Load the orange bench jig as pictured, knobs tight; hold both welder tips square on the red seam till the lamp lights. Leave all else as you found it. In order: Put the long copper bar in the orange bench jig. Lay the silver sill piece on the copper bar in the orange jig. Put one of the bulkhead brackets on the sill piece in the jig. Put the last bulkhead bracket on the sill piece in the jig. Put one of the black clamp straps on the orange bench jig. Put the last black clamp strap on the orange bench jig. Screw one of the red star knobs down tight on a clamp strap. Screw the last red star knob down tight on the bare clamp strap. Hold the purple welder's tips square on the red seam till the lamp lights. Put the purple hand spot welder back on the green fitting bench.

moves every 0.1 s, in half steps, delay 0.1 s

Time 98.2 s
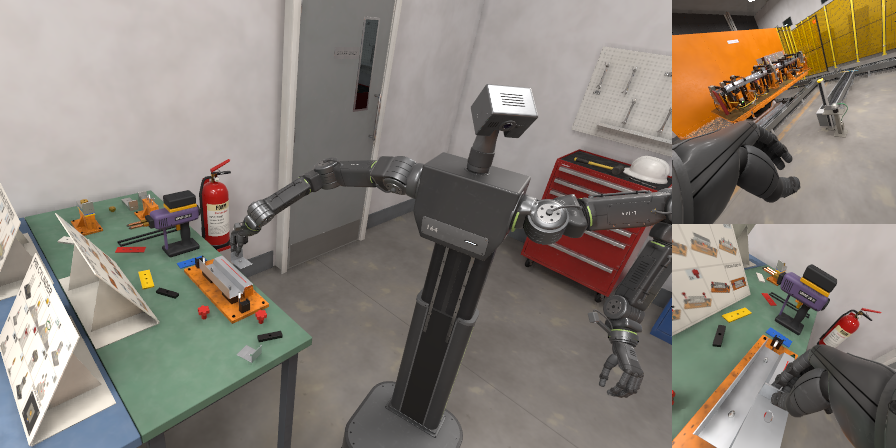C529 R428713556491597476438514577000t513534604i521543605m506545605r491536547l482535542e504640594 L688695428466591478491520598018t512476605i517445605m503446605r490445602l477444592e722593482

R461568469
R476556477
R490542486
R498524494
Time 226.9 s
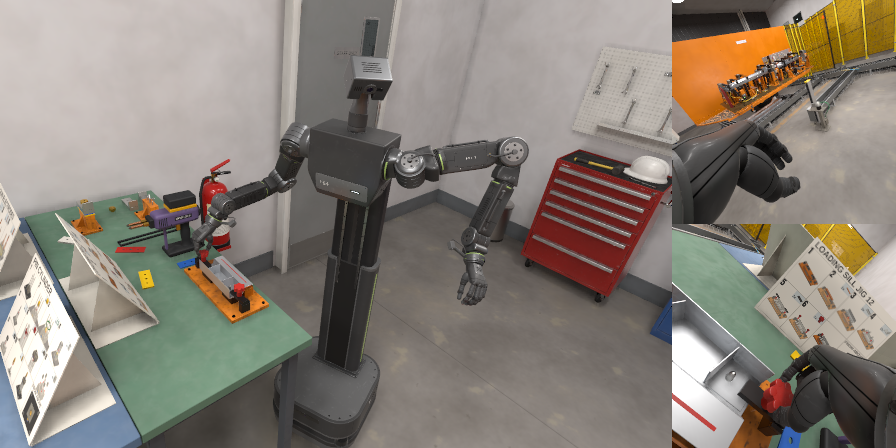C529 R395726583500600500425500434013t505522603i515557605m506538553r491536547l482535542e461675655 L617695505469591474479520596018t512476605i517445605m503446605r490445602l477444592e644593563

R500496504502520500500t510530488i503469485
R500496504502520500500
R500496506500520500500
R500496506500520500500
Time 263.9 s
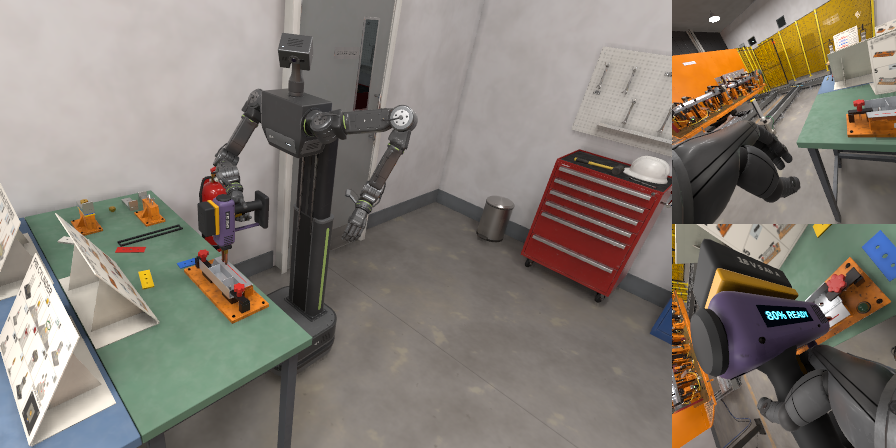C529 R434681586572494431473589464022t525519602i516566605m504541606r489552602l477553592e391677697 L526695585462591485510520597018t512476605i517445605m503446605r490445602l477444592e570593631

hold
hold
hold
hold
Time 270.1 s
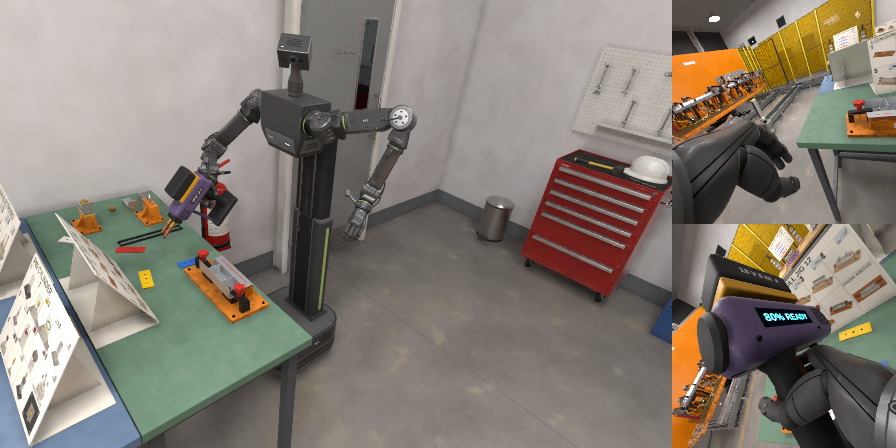C529 R398680603572505431434535434022t524520602i515569605m504541605r489552602l477553592e371670724 L526695585462591485511520597018t512476605i517445605m503446605r490445602l477444592e570593631

R435540537473502541500
R435542537473502541500
R437542535473500541500
R437544535471500539500
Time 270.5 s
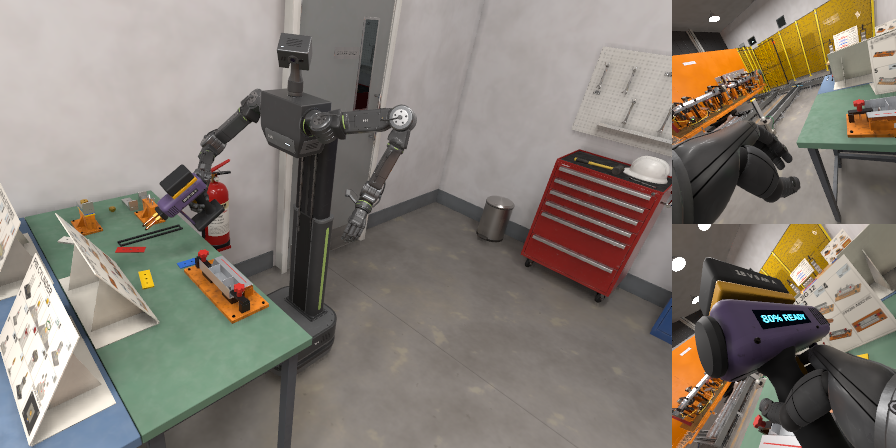C529 R386688608570509429429510431022t522519603i515567605m504541605r489552602l477553592e370668729 L526695585462591485510520597018t512476605i517445605m503446605r490445602l477444592e570593631

R437542535471500539500
R439548535473500537500
R445550533477500536500
R459552525481500528500
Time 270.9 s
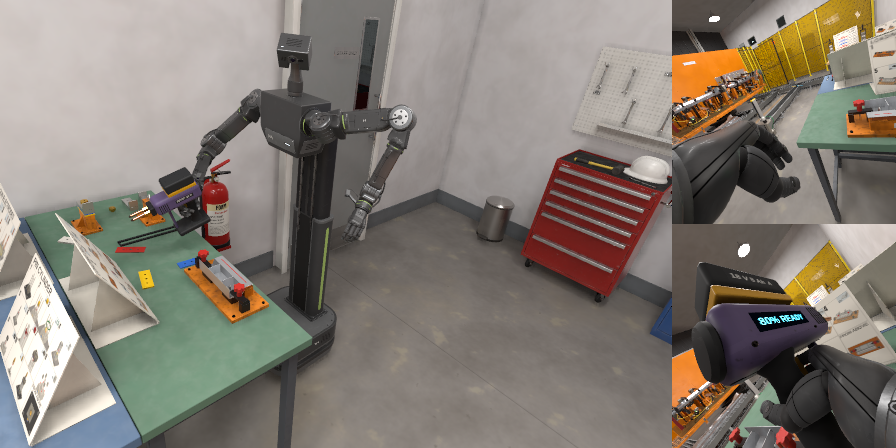C529 R375698613568511428429485431022t520518603i516566605m504540605r489552602l477553592e370669728 L526695585462591485511520597018t512476605i517445605m503446605r490445602l477444592e570593631

R476552517488502520500t496523494
R488554510
R498552506
R502548504498500506500
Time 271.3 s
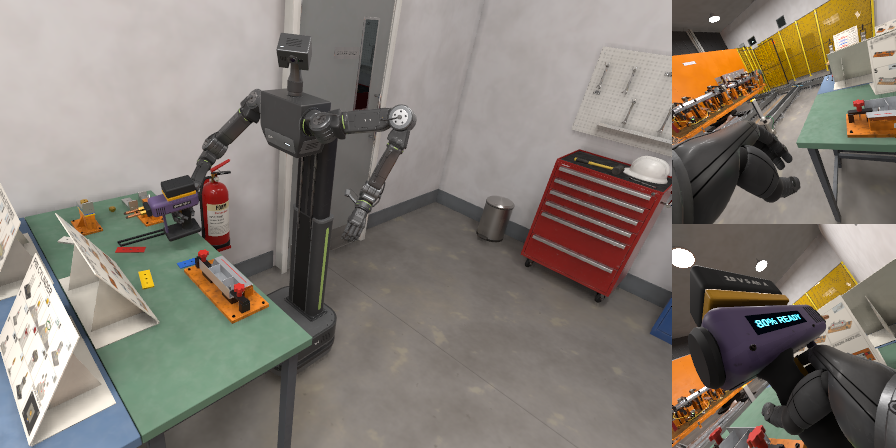C529 R370710616567512426430474433022t516517603i516564605m504540605r489552602l477553592e374672723 L526695585462591485510520597018t512476605i517445605m503446605r490445602l477444592e570593631

R502540502
R500524502
hold
hold
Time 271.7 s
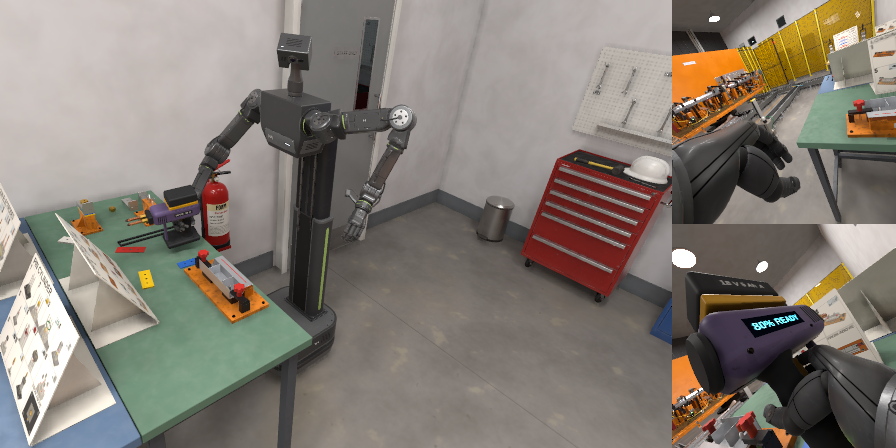C529 R370716616567512426431474433022t516517603i516564605m504540605r489552602l477553592e377674718 L526695585462591485510520597018t512476605i517445605m503446605r490445602l477444592e570593631

hold
hold
R502494506498502502500
R502498506494504500500
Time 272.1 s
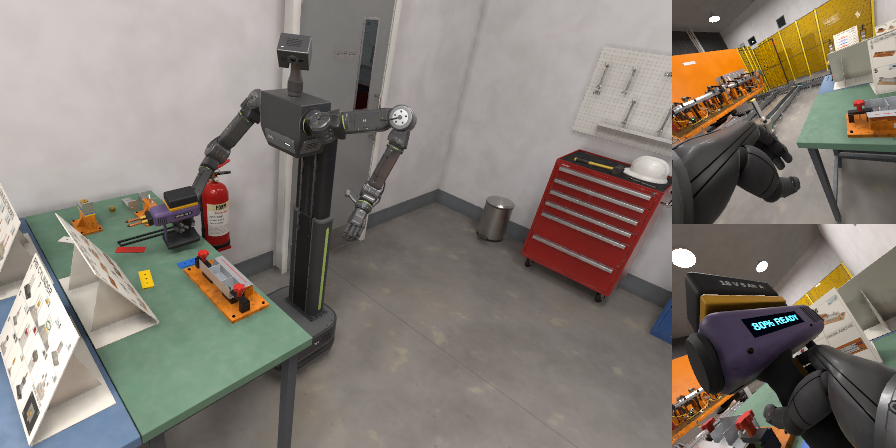C529 R370717616566511426430474433022t515517603i516564605m504541605r489552602l477553592e377674718 L526695585462591485510520597018t512476605i517445605m503446605r490445602l477444592e570593631

R504500506492506498500
R504498506490508496500
R504500506490508496500
R504500506490508496500
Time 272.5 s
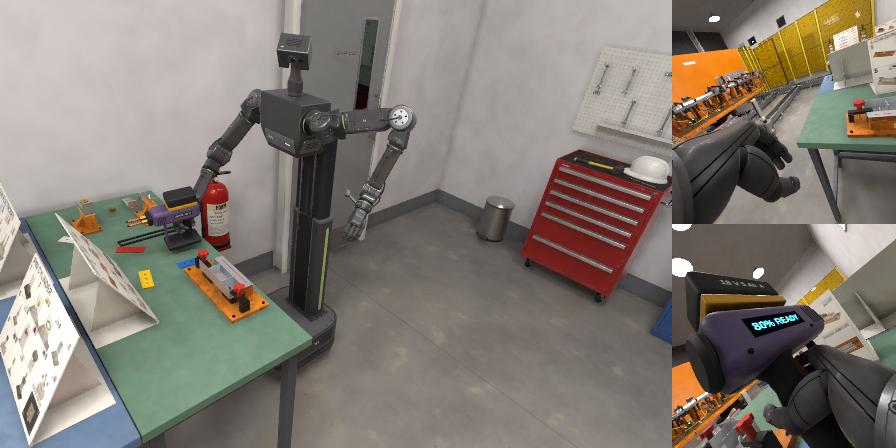C529 R370718616564505423426474437022t516517603i516564605m504540605r489552602l477553592e380677717 L526695585462591485510520597018t512476605i517445605m503446605r490445602l477444592e570593631

R504500506490508496500
R504500506490508496500
R506506504492506498500
R504510504494504500500
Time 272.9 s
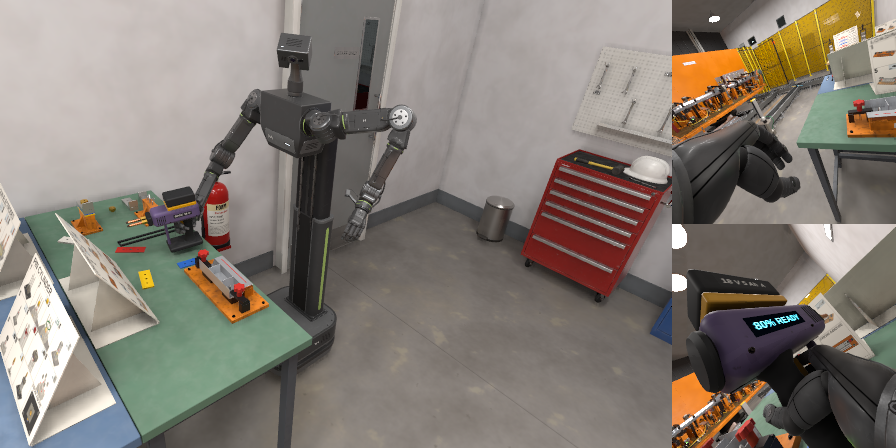C529 R371719616560497420422475443022t516517603i516564605m504540605r489552602l477553592e384679714 L526695585462591485510520597018t512476605i517445605m503446605r490445602l477444592e570593631

R504508502
hold
hold
hold
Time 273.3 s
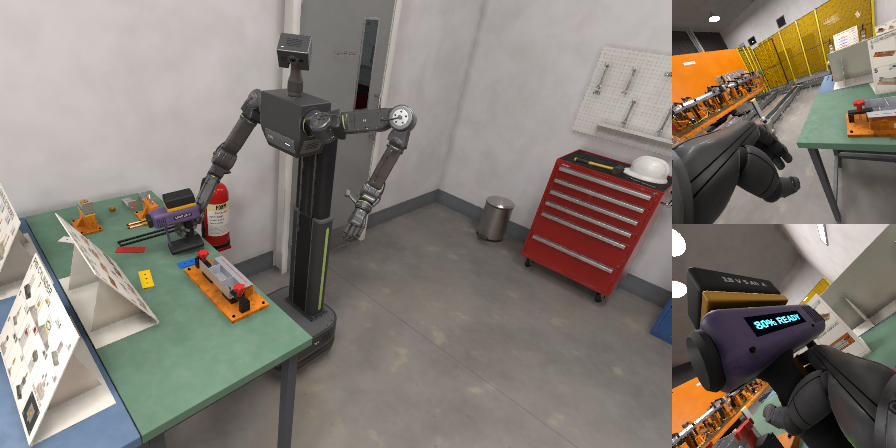C529 R371721616560495420422475443022t516517603i516564605m504540605r489552602l477553592e386679711 L526695585462591485510520597018t512476605i517445605m503446605r490445602l477444592e570593631

hold
R500494504
R502498506
R502502508
R504506510
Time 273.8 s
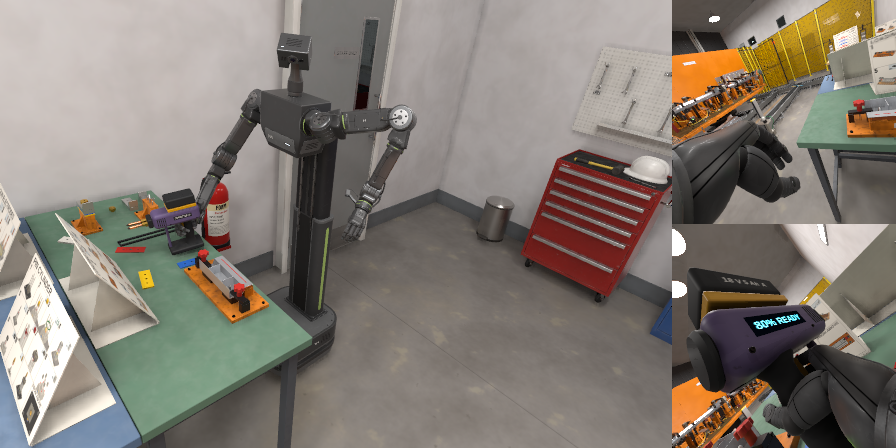C529 R371722617560495420422475443022t516517603i516564605m504540605r489552602l477553592e387679711 L526695585462591485510520597018t512476605i517445605m503446605r490445602l477444592e570593631

R504504510500502506500
R506504510
R504504512502500506500
R504504512
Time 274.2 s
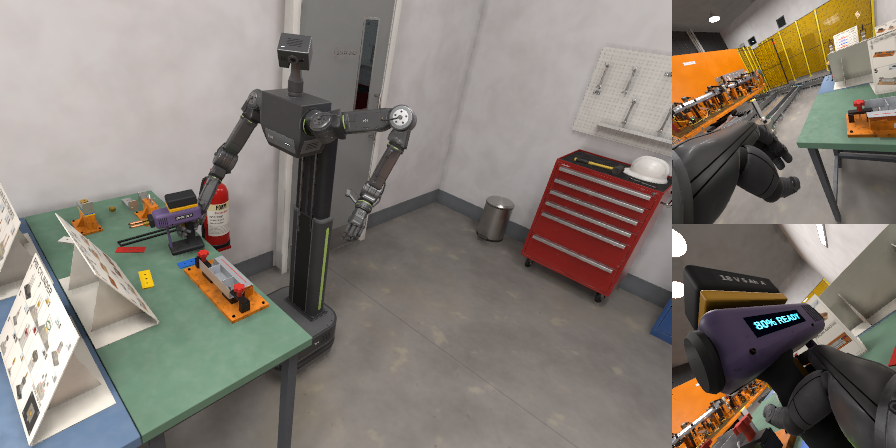C529 R372723618559495419421474444022t516517603i517563605m504541605r489552602l477553592e388680710 L526695585462591485510520597018t512476605i517445605m503446605r490445602l477444592e570593631

R504506510
R502508506
R500512504
R498512502
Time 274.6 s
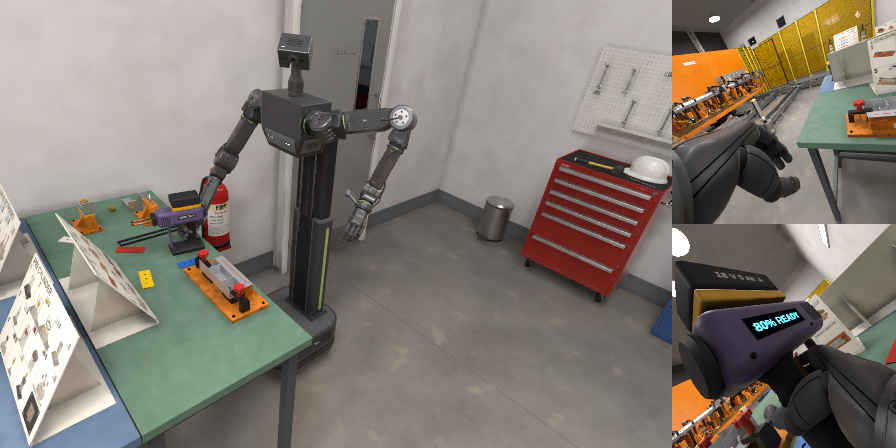C529 R373725620559496420422472444022t515517603i517562605m504540605r489552602l477553592e389680709 L527695585462591485510520597018t512476605i517445605m503446605r490445602l477444592e570593631

R496512502
R494510500t502525493i500498499
hold
hold
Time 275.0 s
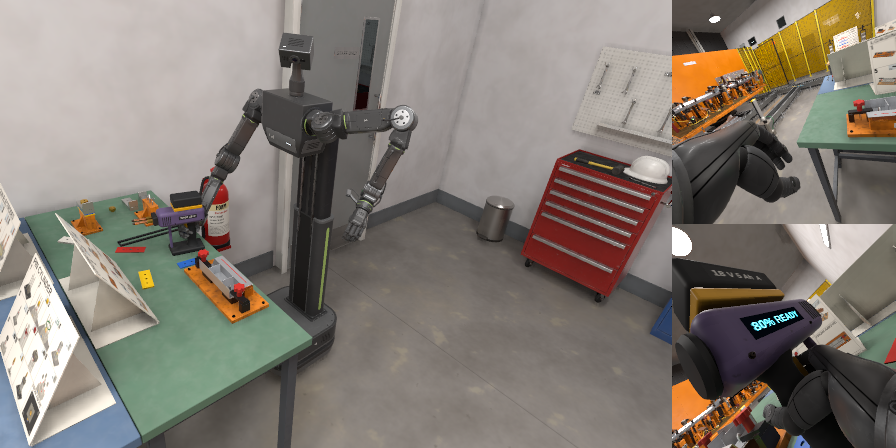C529 R373725619559497420422472444021t517518603i517561605m505541605r489552602l477553592e390680706 L527695585462591485510520597018t512476605i517445605m503446605r490445602l477444592e570593631

R498494502498500506500
R498494502
hold
R498496502500500500500
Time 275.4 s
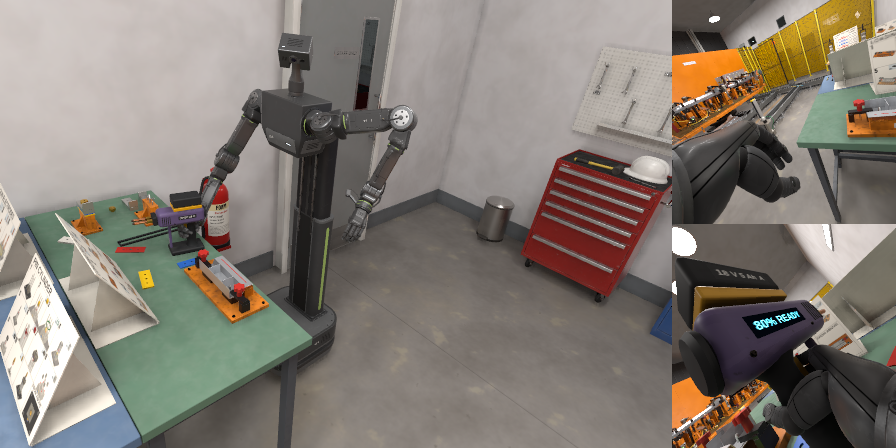C529 R372725619559497419423469444021t517518603i517561605m504540605r489552602l477553592e389680707 L526695585462591485510520597018t512476605i517445605m503446605r490445602l477444592e570593631

hold
hold
hold
R498502502502500496500t500518496m500491496
Rt500506499i500499500m500497499
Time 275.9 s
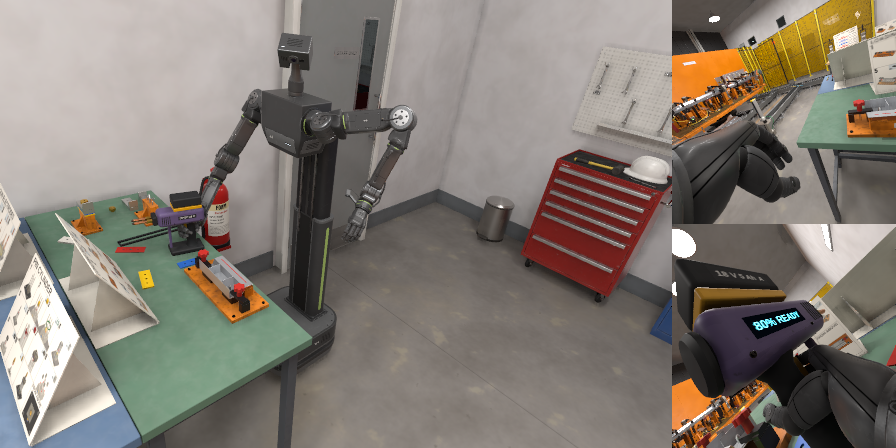C529 R372725619559496419422470444021t516517603i517561605m504541605r489552602l477553592e390680707 L526695585462591485510520597018t512476605i517445605m503446605r490445602l477444592e570593631

Rt500499500i500501500m500501500r500501500l500501500
Ri500502500m500501500r500502500l500502500
Rt501499500i500503500m500502499r500503500l500503500
Ri500503500m500502499r500503500l500503500
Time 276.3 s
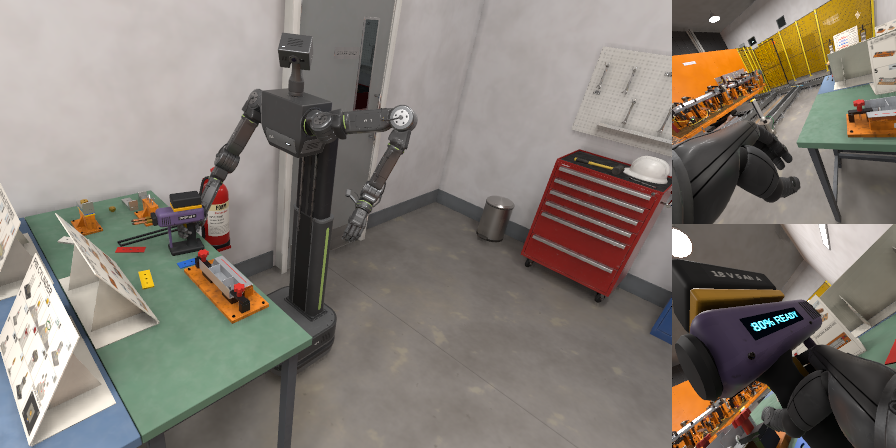C529 R372725619559496419422472444028t517513603i517563605m504544606r489554602l477555592e390680706 L526695585462591485510520597018t512476605i517445605m503446605r490445602l477444592e570593631

Rt499497500i500506500m501507500r500507500l500507500
Rt497490501i500513500m501516500r500511500l499515500
Rt495483501i501517500m501529499r500517500l500517500
Rt495477499i501523498m500530499r500521500l500517498
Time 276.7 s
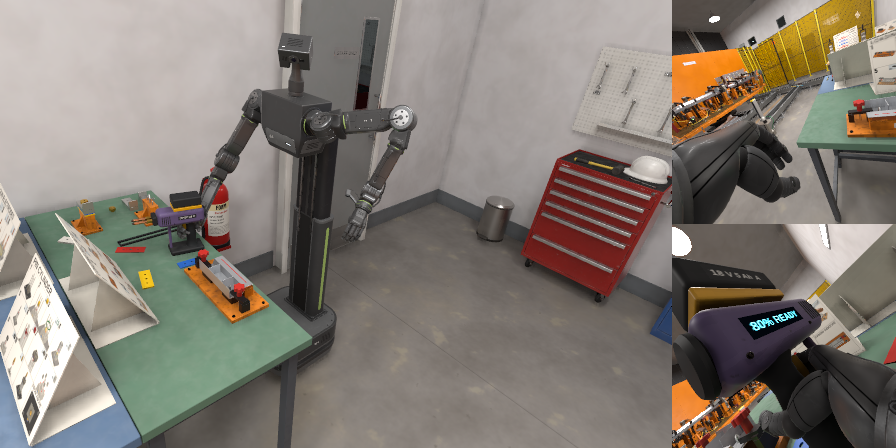C529 R372725619559497419422472444059t515501604i517580605m505565605r489568603l476572592e390680706 L526695585462591485510520597018t512476605i517445605m503446605r490445602l477444592e570593631

Rt495477496i501518497m499526500r501518500l501514496
Rt496484495i501511497m499519500r501516499l501511495
Rt498493496i501504498m499512500
Rt499499498i501500499r500507500l500506497
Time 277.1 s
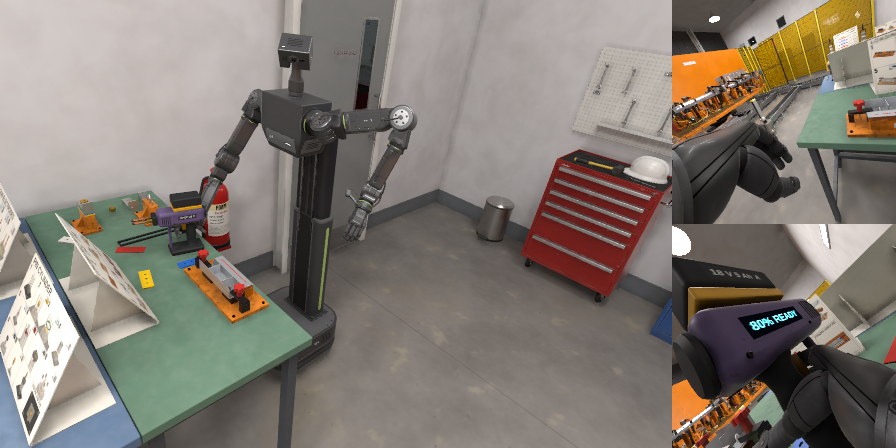C529 R372725619559497419422472444081t512482600i518596601m504588605r490586602l477583588e390680707 L526695585462591485510520597018t512476605i517445605m503446605r490445602l477444592e570593631

Rt500504501i501498500r500504500l499505497
Rt499506502i501498500
R500500502t501508504i500498500
Rt502510504i500498500
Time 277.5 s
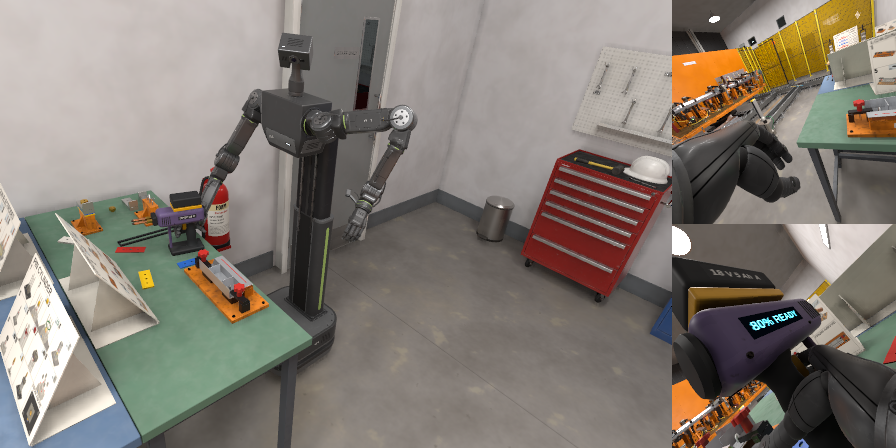C529 R372726619559497419422472444081t512486601i518591603m504590605r490590602l477585587e390680706 L526695585462591485510520597018t512476605i517445605m503446605r490445602l477444592e570593631

Rt501511504
Rt500511503i500499500
Rt500508502
hold
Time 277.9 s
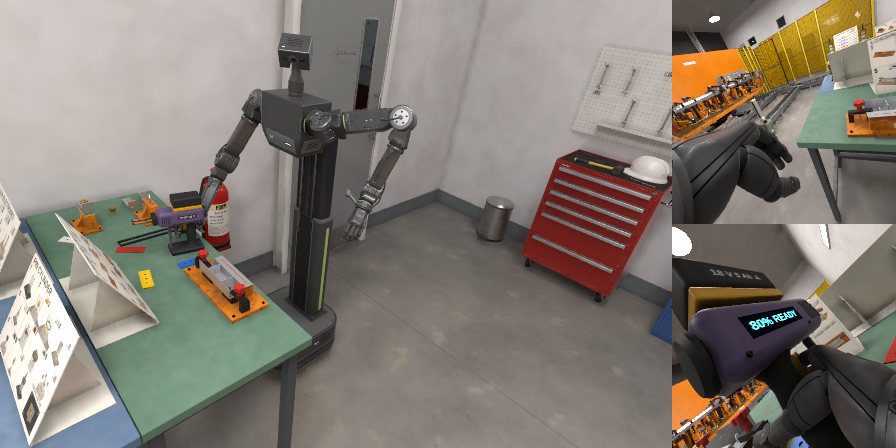C529 R372726619559497419422472444081t512495604i518588604m504590605r490590602l477585587e390680706 L526695585462591485510520597018t512476605i517445605m503446605r490445602l477444592e570593631

Rt501503500i499501499
Rt501501500
Rt501499499
Rt501497499i500502499
hold
Rt500499500
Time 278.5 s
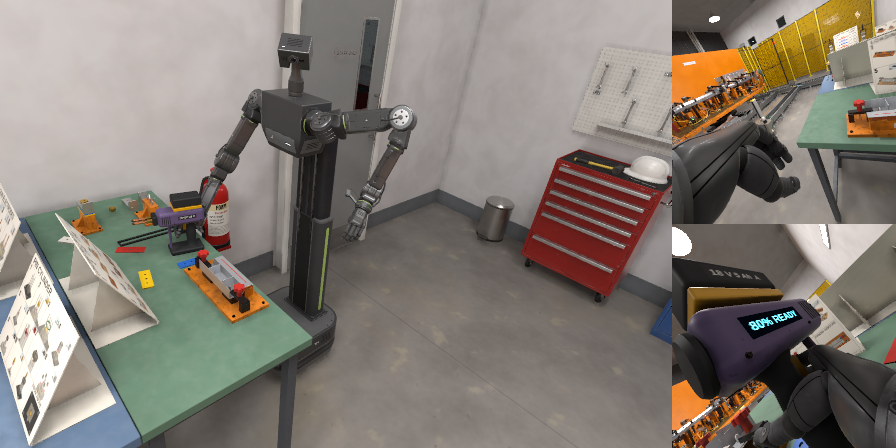C529 R372726619559497419422472444081t514495603i517588604m504590605r490590602l477586587e390680706 L526695585462591485510520597018t512476605i517445605m503446605r490445602l477444592e570593631

hold
Ri501503499
hold
hold
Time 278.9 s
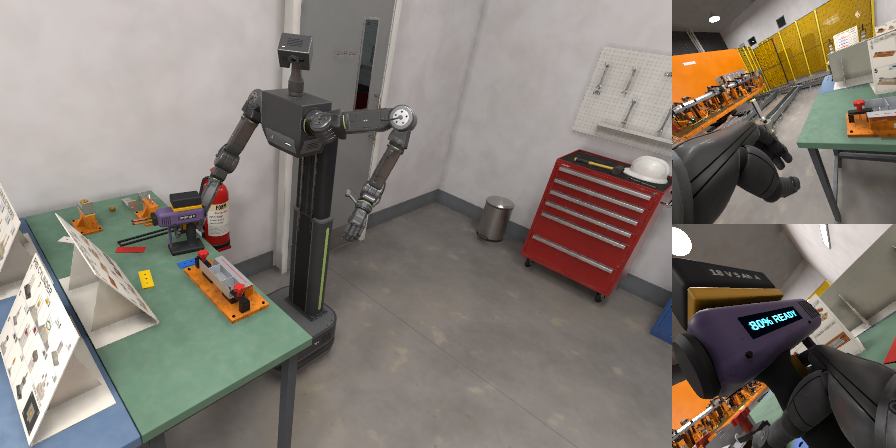C529 R372726619559497419422472444081t513493603i518592603m504590605r490590602l477586587e390680706 L526695585462591485510520597018t512476605i517445605m503446605r490445602l477444592e570593631

hold
hold
Ri500498501
hold
Ri500497501
hold
Ri500497501
hold
Rt500501500
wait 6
Ri499498500
Ri499497500
hold
R500498504500500498500i500495502
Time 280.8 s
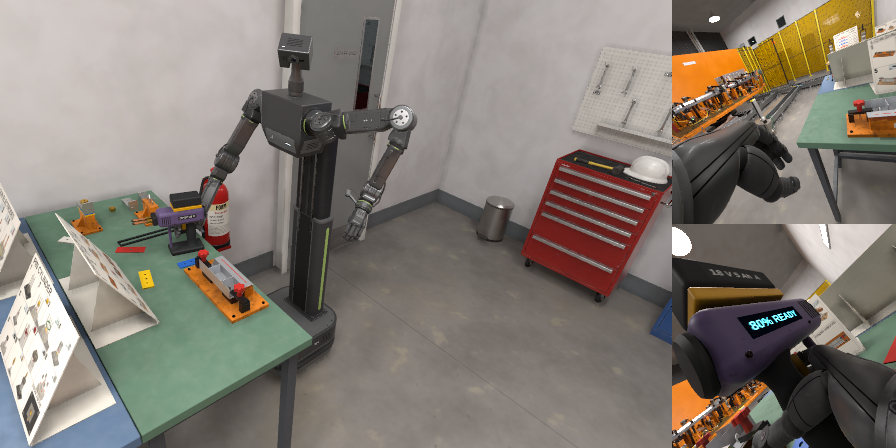C529 R372726619559497419422472444081t513493603i517587604m504590605r490590602l476587586e390680706 L526695585462591485510520597018t512476605i517445605m503446605r490445602l477444592e570593631

R494500516502500496500i500494502
R487502530506500492500i501493502
R475504547508500490500i501495501
R467502557508500488500t499497500i501496501
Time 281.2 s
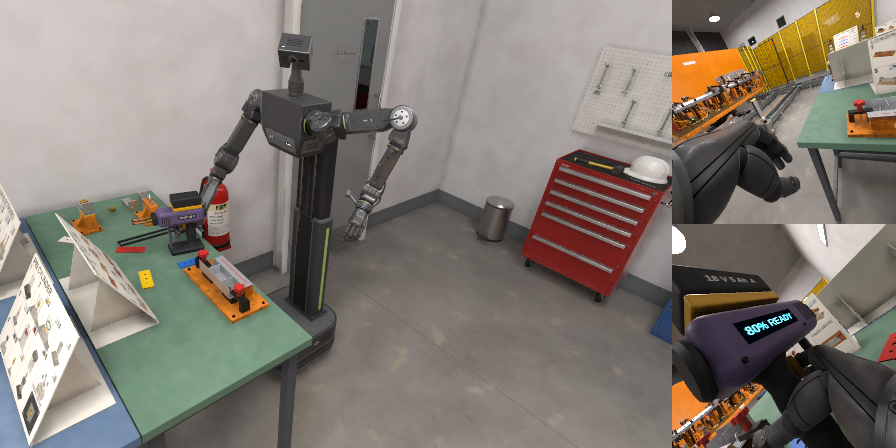C529 R369726624559497419421478443079t513494603i518581606m504590605r490590602l476587586e387680712 L526695585462591485510520597018t512476605i517445605m503446605r490445602l477444592e570593631

R459500565506500488500i500500501
R457496567506500490500i500506499
R462488573508500494500t500498500i500508498
R478478580510500500500i500507498
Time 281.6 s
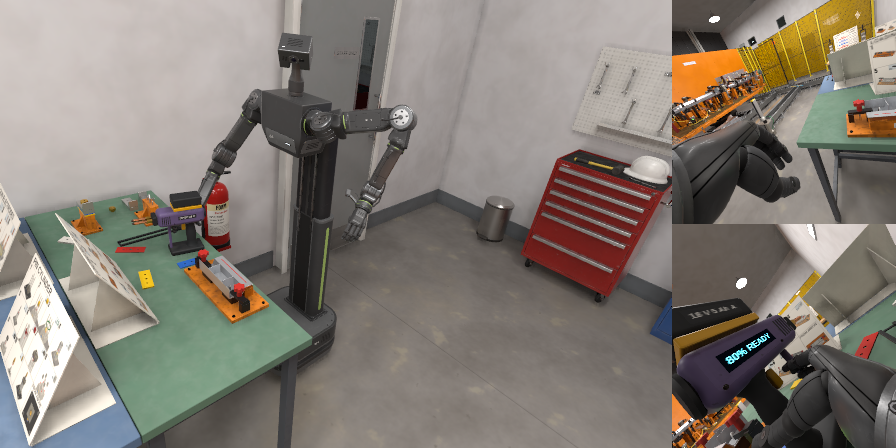C529 R363726634559497419420484442081t513491603i518584606m504590605r490590602l476587586e382678724 L526695585462591485510520597018t512476605i517445605m503446605r490445602l477444592e570593631

R504462584510500510500
R530448587510498520500
R550436587509498526500
R562432583509496530500
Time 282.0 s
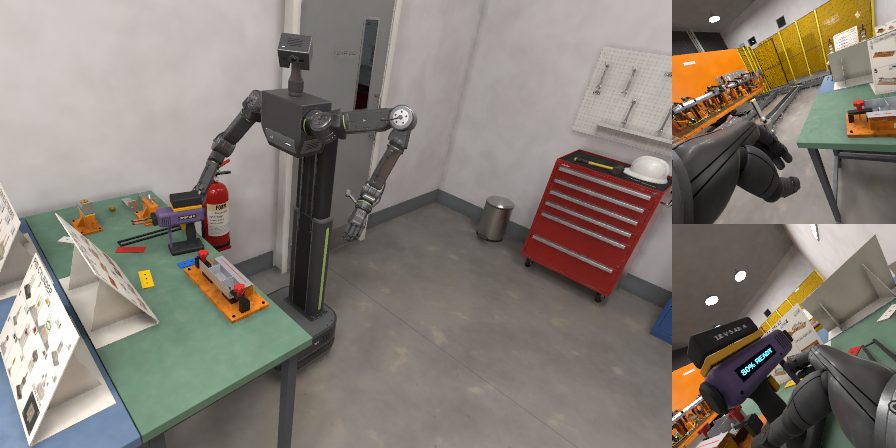C529 R367717650558510419422480441081t513490603i518589604m504590605r490590602l476587586e378672748 L526695585462591485511520597018t512476605i517445605m503446605r490445602l477444592e570593631

R570430580511496532500
R574432576511494532500
R575434570509494532500
R569440563507494530500
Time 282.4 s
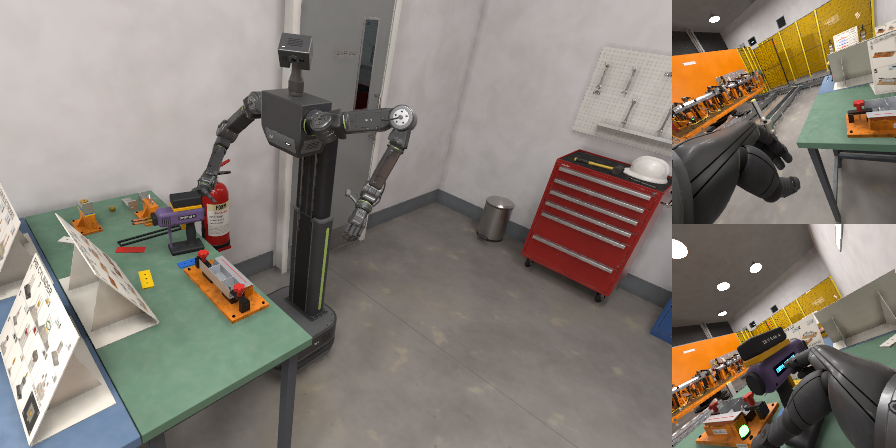C529 R380706663556527422428469437081t513490603i518589604m504590605r490590602l476587586e379661768 L526695585462591485510520597018t512476605i517445605m503446605r490445602l477444592e570593631

R555452549505496524500
R539466535504498516500
R524482521502498508500
hold
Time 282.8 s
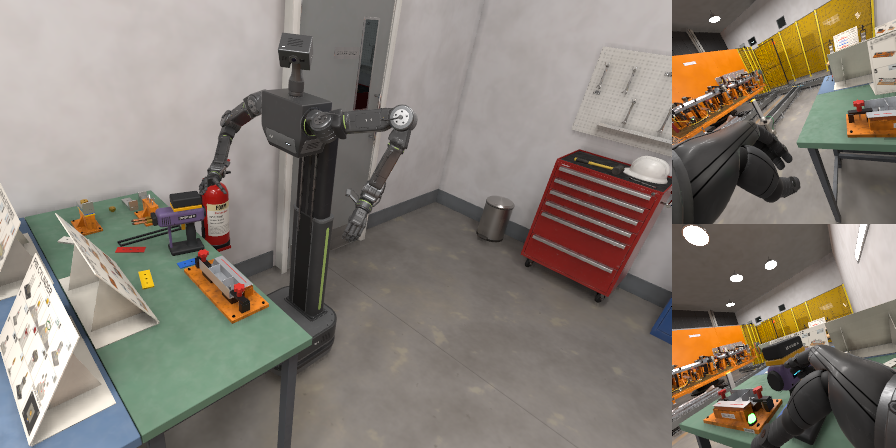C529 R386701669554535424432465435081t513490603i518589604m504590605r490590602l476587586e380654777 L526695585462591485510520597018t512476605i517445605m503446605r490445602l477444592e570593631

R502498502
hold
hold
hold
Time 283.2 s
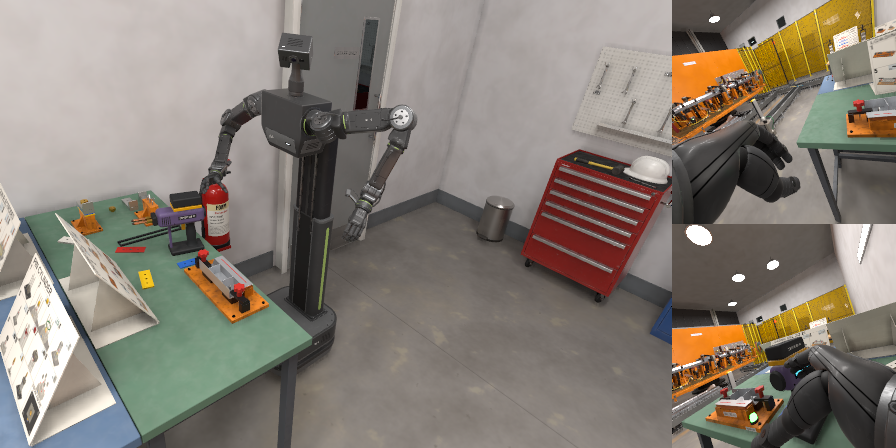C529 R386701669555535424433464435081t513490603i518589604m504590605r490590602l476587586e380653777 L526695585462591485510520597018t512476605i517445605m503446605r490445602l477444592e570593631

hold
R500500500
R498502498
hold
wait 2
